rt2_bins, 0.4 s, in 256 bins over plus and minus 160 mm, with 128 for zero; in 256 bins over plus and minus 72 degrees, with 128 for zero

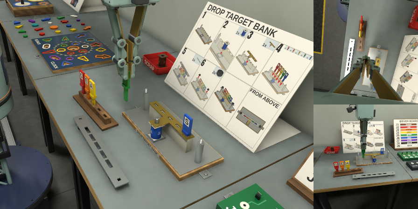R 374 -613 177, -1 1 -100, 100 6 -1, 4. Base. Camera 81 -1218 506, 45 71 -54, 86 -51 6

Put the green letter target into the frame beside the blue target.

0 164 71 137 128 128 125 255 128 128 128
